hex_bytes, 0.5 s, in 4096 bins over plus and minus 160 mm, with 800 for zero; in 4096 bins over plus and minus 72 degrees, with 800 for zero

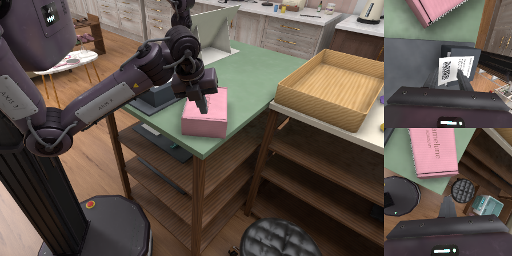R 38 373 572, 28 94 22, 96 -25 -15, 0. L -99 436 943, -29 91 -30, -62 -42 -66, 46. Base. Camera 544, 1 61 79, 100 -1 0

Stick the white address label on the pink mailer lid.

800800800800800800FFF7FE8467CB800800800F20800800800
